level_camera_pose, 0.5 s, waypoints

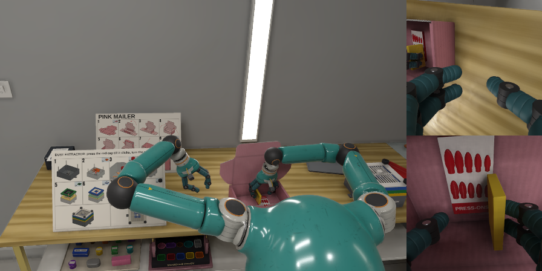R 286 897 1140, -5 97 24, -98 0 -18, 56, tips 0 -37 146, 12 36 147, -12 36 147. L 15 794 1039, 49 87 9, -85 50 -16, 26, tips 0 22 145, 12 -21 146, -12 -21 146. Base. Camera 944, 1 48 88, 100 -3 0
R571724535495597524402500482056t500500500i500500500m500500500 L504699510549587509415550484026t500500500i500500500m500500500 B500500500

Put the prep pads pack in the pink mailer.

R587705536497597524400499490061t500497500i500503500m500502500 Li500501499
